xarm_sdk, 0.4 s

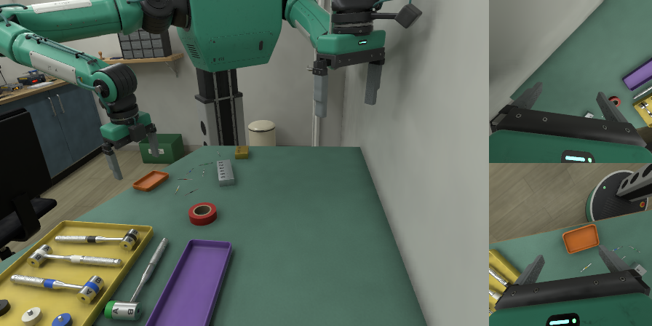R 354 -430 82, -11 3 -99, -48 87 8, 110. L 701 -75 240, 0 0 -100, 0 -100 0, 110. Camera 1107 -484 401, -81 38 -44, 46 89 -7
right.set_servo_cartesian([353.7, -430.0, 81.5, 175.4, -4.9, -150.5])
right.set_gripper_position(850)
left.set_servo_cartesian([700.9, -74.7, 240.3, -179.9, 0.1, 0.0])
left.set_gripper_position(850)

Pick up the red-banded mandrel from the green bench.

right.set_servo_cartesian([363.9, -345.9, 47.2, 177.9, -1.6, -134.6])
left.set_servo_cartesian([700.9, -74.9, 240.1, -179.9, 0.1, 0.0])
